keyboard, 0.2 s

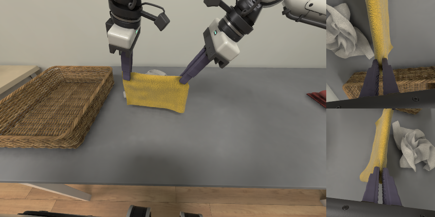R 71 214 351, -49 85 20, 9 -17 98, 8. L -125 213 373, -23 95 20, -9 18 -98, 8. Base. Head 6 46. Camera 1169, 0 72 70, 100 0 0

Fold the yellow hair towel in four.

R> x3 L> s1 x4 B 0 0 4.6
